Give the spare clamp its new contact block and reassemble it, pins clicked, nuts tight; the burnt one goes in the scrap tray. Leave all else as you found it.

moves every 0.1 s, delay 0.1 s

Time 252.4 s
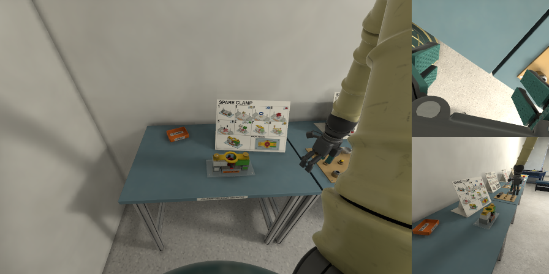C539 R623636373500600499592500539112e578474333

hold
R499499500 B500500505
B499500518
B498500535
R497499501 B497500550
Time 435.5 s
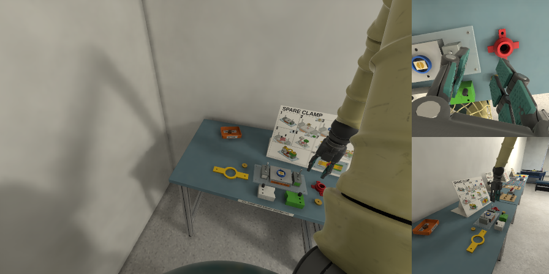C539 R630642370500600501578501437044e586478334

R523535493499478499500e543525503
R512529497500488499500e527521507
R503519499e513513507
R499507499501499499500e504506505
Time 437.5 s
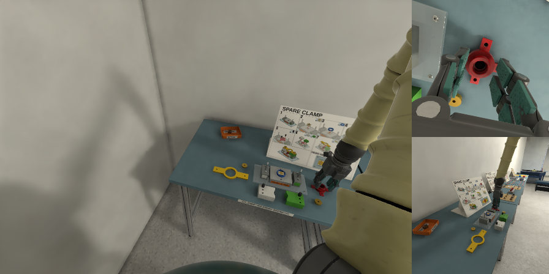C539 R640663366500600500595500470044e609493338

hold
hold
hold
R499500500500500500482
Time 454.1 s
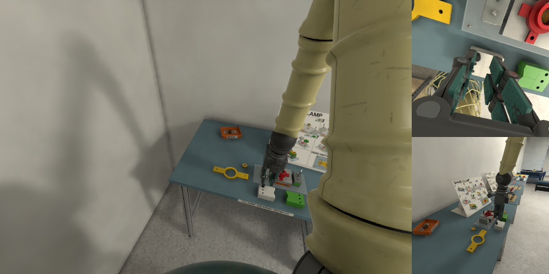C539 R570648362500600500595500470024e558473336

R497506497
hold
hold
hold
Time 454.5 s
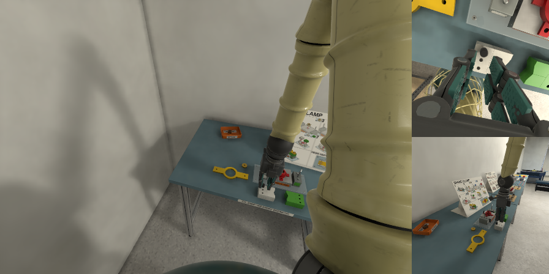C539 R568650360500600499595500470024e558475338

R501506500
R501512500
R501516500
R500517500
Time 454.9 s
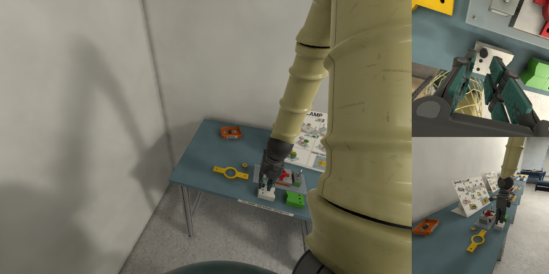C539 R568653360500600499595500470024e560477340

R500514500
R500509499
R500504499
R499501499
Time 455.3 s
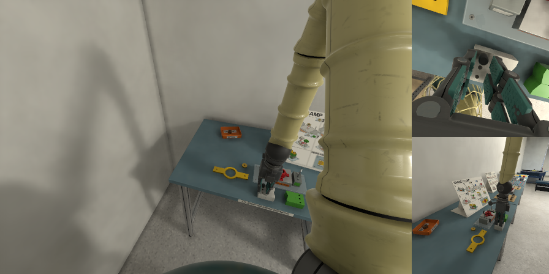C539 R568659360500600499595500470024e563482345

hold
hold
R500500500500500500485
hold
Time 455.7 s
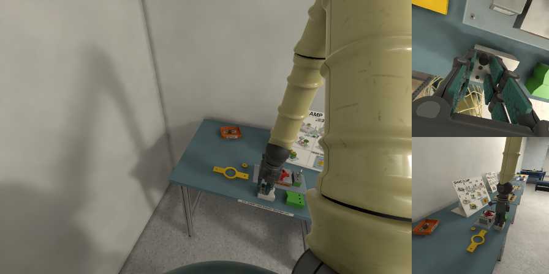C539 R568659360500600499595500470024e563482346

hold
hold
hold
hold
R500497499500500500490
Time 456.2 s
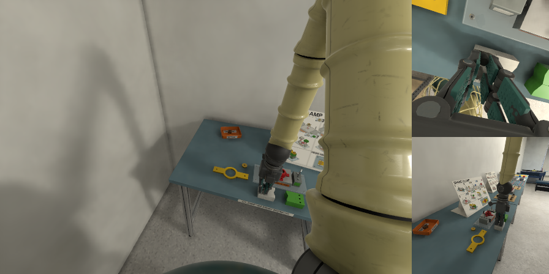C539 R568659360500600499595500470013e563482346

R500494499
R499492500
R499490500
R500488500
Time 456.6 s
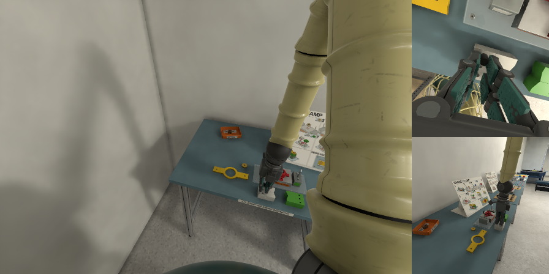C539 R568657360500600499595500470013e562480344

R501486500
R509488503
R518491507
R528492511
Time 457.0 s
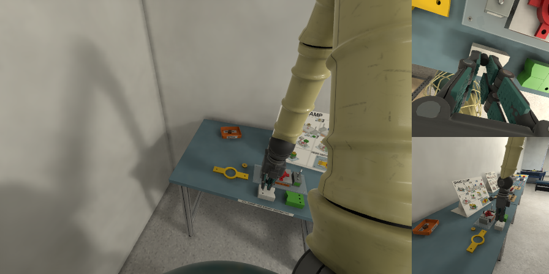C539 R571651361500600500595500470013e561476340

R536491513
R537491514
R534493512
R526498509
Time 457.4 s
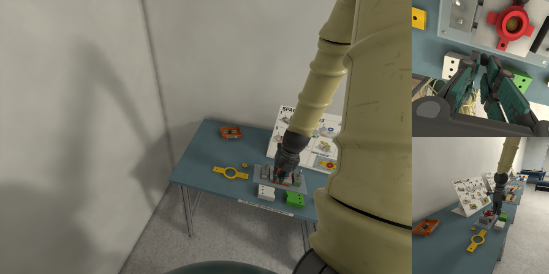C539 R585648366499600499595501470013e568475337

R517503506
R507506503
R501506501
R499503500
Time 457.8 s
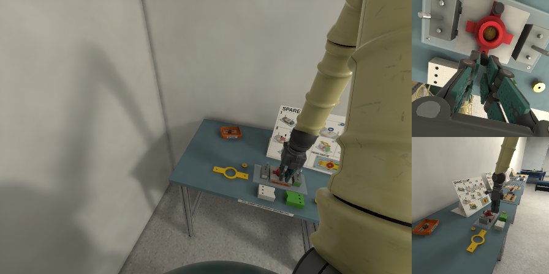C539 R592650368500600499595500470013e572477338

hold
hold
R500503500
R500506500
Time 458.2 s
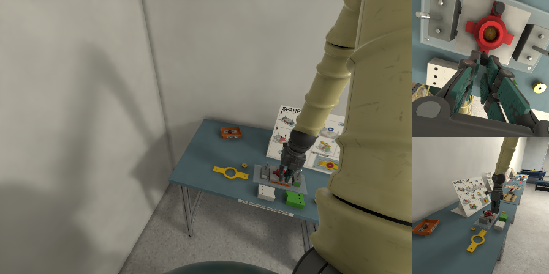C539 R592650369500600499595500470013e573477339

R501506500
R500504500
R499504499
R499505499
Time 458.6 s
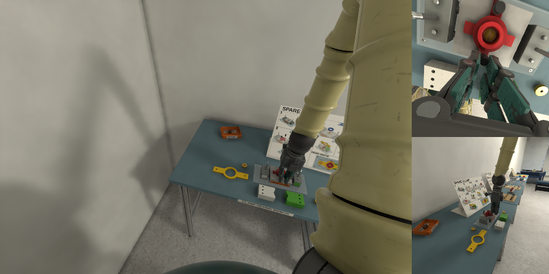C539 R592653369500600499595500470013e574479340

R500506500
R500507500500500500500
R500508500
R500508500
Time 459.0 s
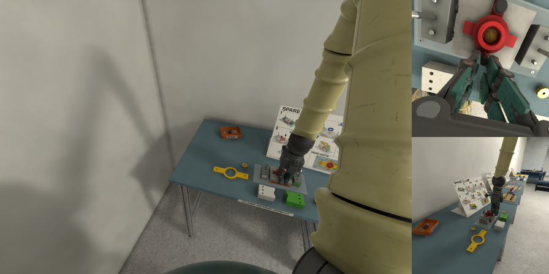C539 R592655369500600500595500470013e575481342

R500508500
R500508500
hold
hold
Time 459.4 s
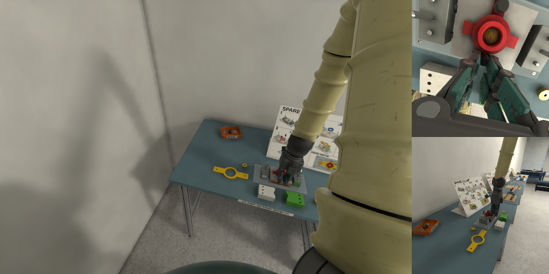C539 R592656369500600500595500470013e576482343

R500502500
R500499500
R500498500
hold
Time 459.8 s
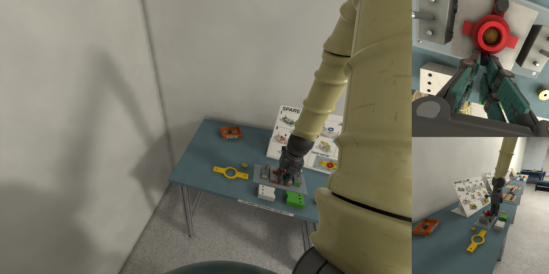C539 R592656368500600500595500470013e576482343

hold
R499499499
hold
hold
hold
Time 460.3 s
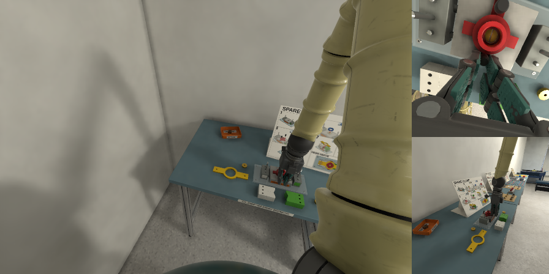C539 R592656368500600500595500470013e576482343

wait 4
R499499499500500500511
hold
R500499500
hold
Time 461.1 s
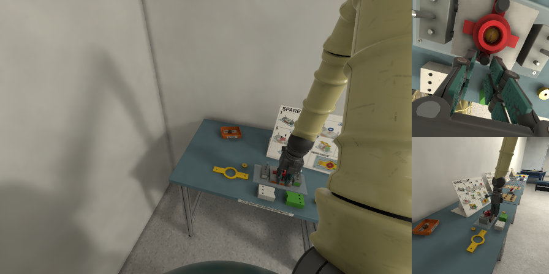C539 R592656368500600500595500470024e576482343

R500499500
R500494500
R500489500
R499485500
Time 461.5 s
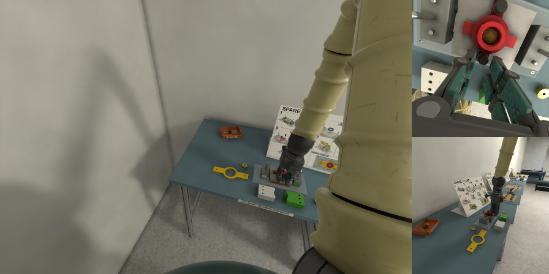C539 R592654368500600500595500470024e575481342

R498486499500502500500
R495490497500510500500
R491494495500521500540
R485498492500533500540
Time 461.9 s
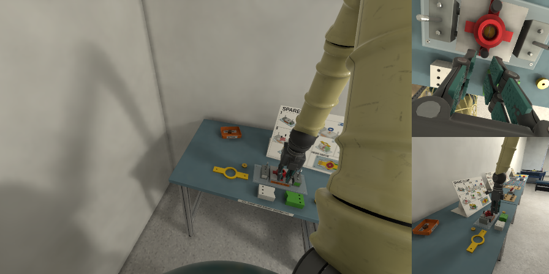C539 R591649368500600500592500460024e572477338

R481502490500541500540
R480504489500545500526
R480505488500546501500
R480505489500547501500
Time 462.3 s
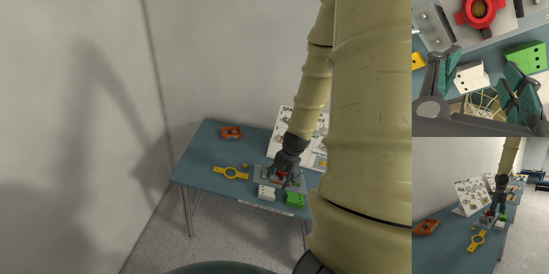C539 R583650364501600500551500414066e561476340

R481505489500546501500
R482506490500541500500
R485505491500535500500
R489504494500525501500
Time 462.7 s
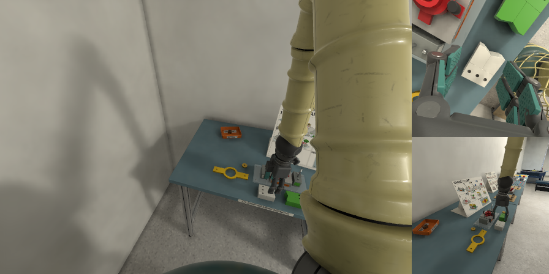C539 R575653359501600500489500401066e553478342

R494502496500515501500e490502503
R497501498e491502502
R498500499500501500500e497501500
R499500500500500500500e501500500
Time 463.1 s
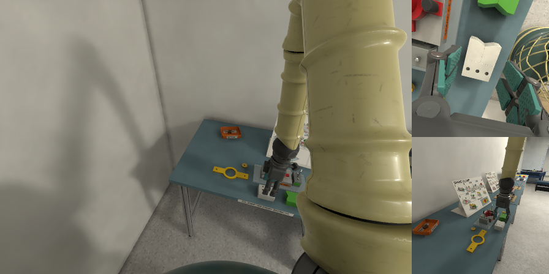C539 R573653358500600500470500405066e549479343

Re501500500
hold
hold
R500507500
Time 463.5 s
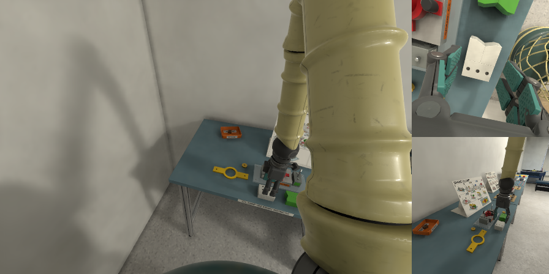C539 R573653358500600500470500405066e549479343

R500516500
R500523501
R500524501
R499519500
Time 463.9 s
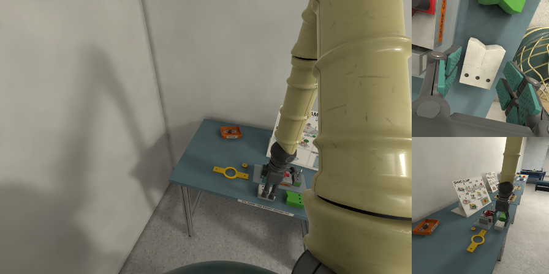C539 R573661358500600500470500405066e559483347

R499512499
R500506499
hold
hold
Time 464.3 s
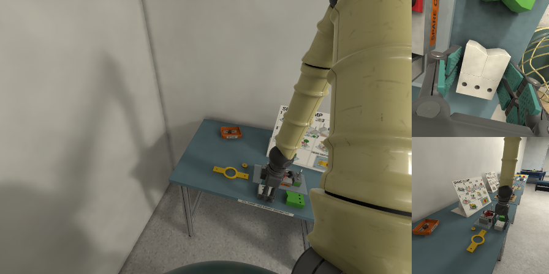C539 R573666358500600500470500405066e572488350

hold
R499499500500500500481
hold
hold
hold
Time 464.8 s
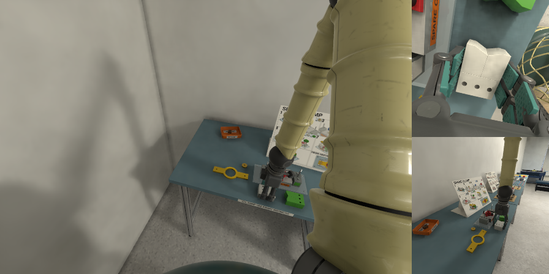C539 R573666358500600500470500405054e572488350

hold
hold
R500496499500499500490
R500491500
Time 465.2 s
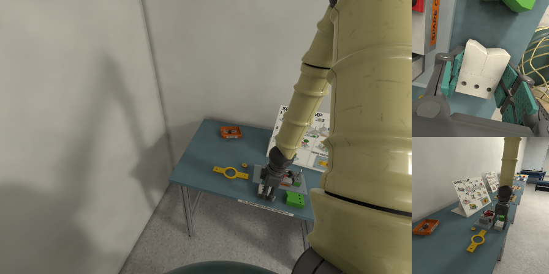C539 R573666358500600500470500405054e572488350

R500483502500500500500
R501476505
R504468514e431484487
R508463522e428487485
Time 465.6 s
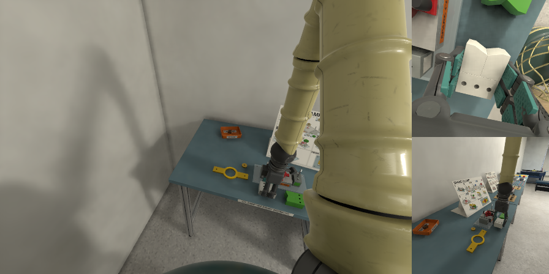C539 R573659359500600500470500405054e558483347

R511462529e432494487
R513464535e445500490
R514469538e461505496
R514476538e476507501
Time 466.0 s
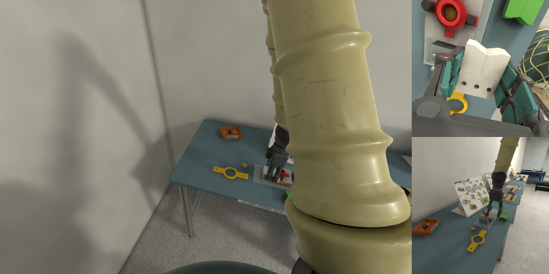C539 R578643372500600500470500405054e531479341

R511488529e490508506
R507500518e500508508
R503504508e504504506
Re503502502
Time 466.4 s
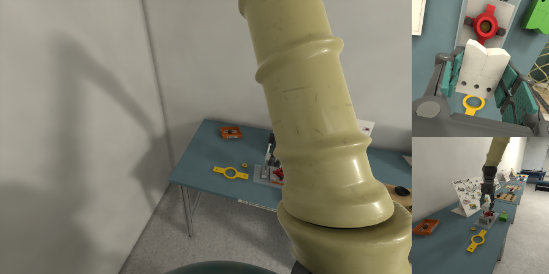C539 R582637384500600500470500405054e524483343

hold
hold
R500502500
R500505501
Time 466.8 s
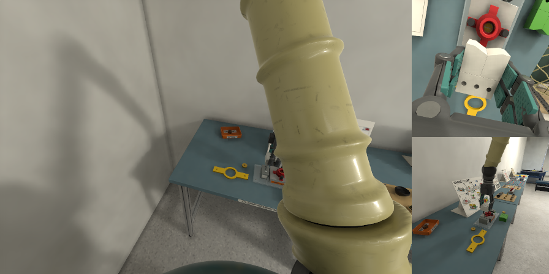C539 R582638385500600500470500405054e525483343

R500506501
R499504500
R499503499
R500504499
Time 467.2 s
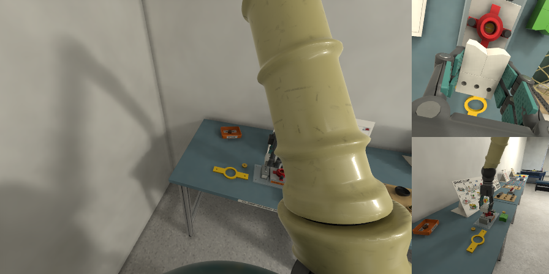C539 R582640385500600500470500405054e526484345

hold
hold
hold
R500505499
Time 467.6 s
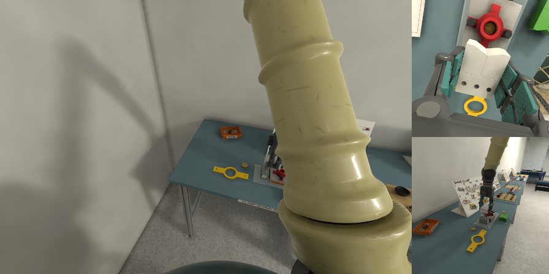C539 R582641385500600500470500405054e527484345

R500511500
R500516500
R500518500
R500520500
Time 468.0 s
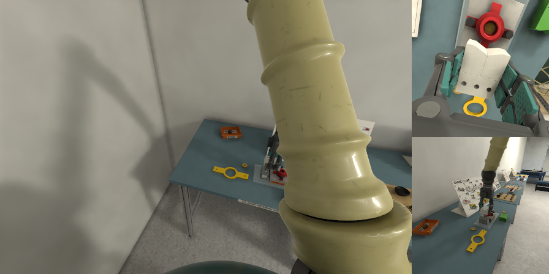C539 R582645385499600500470500405054e530486348

R500513500
R500508499
R500505499
R500505500
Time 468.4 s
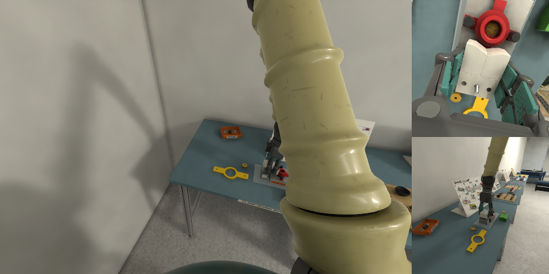C539 R582651385500600500470500405054e533489352

R500504500
R500503500
R500502499
hold
